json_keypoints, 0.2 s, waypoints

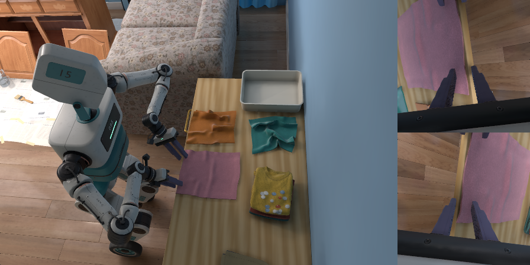R 394 -80 20, 52 22 -83, 85 0 53, 34. L 394 79 20, 51 -23 -83, -85 1 -53, 34. Base. Camera 777 -846 1493, -17 58 -79, 98 14 -11
{"right": {"points": [331.6, -106.8, 119.0, 370.8, -79.9, 5.6, 416.6, -80.0, 34.2]}, "left": {"points": [332.1, 106.5, 119.0, 370.5, 79.4, 5.3, 416.5, 79.1, 33.8]}, "base": [0.0, 0.0, 0.000]}

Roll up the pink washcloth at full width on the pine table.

{"right": {"points": [331.0, -106.9, 115.7, 371.8, -80.0, 2.8, 417.2, -80.0, 32.1]}, "left": {"points": [331.1, 106.7, 114.2, 372.1, 79.7, 1.4, 417.5, 79.4, 31.0]}}
